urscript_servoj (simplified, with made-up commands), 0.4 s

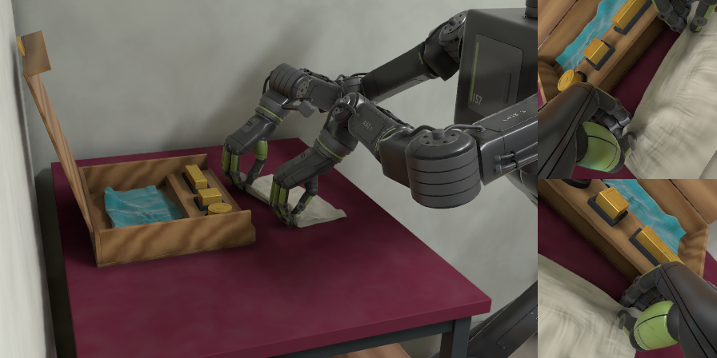R joints 43 41 -42 108 42 -78 29, 517 -183 14, -1 0 -100, 96 29 -1, 0, tips 18 47 119, 21 61 124, 4 58 123, -12 57 122, -27 59 110. L joints 77 20 -91 110 41 -82 82, 458 -17 14, -1 -1 -100, -98 18 1, 0, tips 16 -47 119, 21 -59 124, 4 -56 123, -12 -56 121, -28 -58 109. Torso joints 331. Base. Camera 739 1093 546, -19 -91 -37, -98 20 1
right: servoj([0.7498, 0.7173, -0.7316, 1.8919, 0.7414, -1.3699, 0.4976])
right: rq_move(255)
right: set_thumb([0.018, 0.047, 0.119])
right: set_index([0.021, 0.061, 0.124])
right: set_middle([0.004, 0.058, 0.123])
right: set_ring([-0.012, 0.057, 0.122])
right: set_little([-0.027, 0.059, 0.110])
left: servoj([1.3501, 0.3564, -1.5937, 1.9150, 0.7144, -1.4328, 1.4348])
left: rq_move(255)
left: set_thumb([0.016, -0.047, 0.119])
left: set_index([0.021, -0.059, 0.124])
left: set_middle([0.004, -0.056, 0.123])
left: set_ring([-0.012, -0.056, 0.121])
left: set_little([-0.028, -0.058, 0.109])
set_torso([0.331])
set_base([0.000, 0.000, 0.0000])

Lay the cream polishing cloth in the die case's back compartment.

right: servoj([0.7427, 0.7269, -0.7309, 1.9052, 0.7475, -1.3802, 0.5008])
right: set_thumb([0.019, 0.067, 0.109])
right: set_index([0.020, 0.040, 0.117])
right: set_middle([0.005, 0.050, 0.121])
right: set_ring([-0.012, 0.054, 0.122])
right: set_little([-0.028, 0.055, 0.110])
left: servoj([1.3471, 0.3521, -1.5948, 1.9274, 0.7156, -1.4461, 1.4437])
left: set_thumb([0.019, -0.067, 0.109])
left: set_index([0.020, -0.041, 0.118])
left: set_middle([0.005, -0.049, 0.121])
left: set_ring([-0.012, -0.054, 0.121])
left: set_little([-0.028, -0.056, 0.109])
set_base([0.000, 0.000, -0.0005])
